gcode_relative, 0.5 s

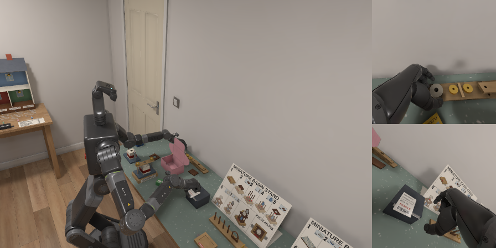R 477 -298 152, 35 -6 -94, 93 16 33, 41, tips 15 8 124, 15 85 126, 6 43 74, -10 40 66, -22 39 60. L 642 281 36, 28 -47 -84, -86 -51 0, 34, tips 15 -13 124, 15 -80 125, 6 -44 74, -10 -40 66, -21 -39 59. Base. Camera -30 -1207 1167, 36 80 -47, 93 -37 8

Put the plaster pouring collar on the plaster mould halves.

T1 G91 G1 X0.0 Y0.0 Z0.0 A0.0 B0.0 C0.0 S40.5
T2 G91 G1 X0.3 Y0.4 Z-8.8 A0.0 B0.0 C0.0 S29.0
T2 M100 (thumb) 0.0 -6.1 0.0
T2 M100 (index) 0.1 5.7 0.0
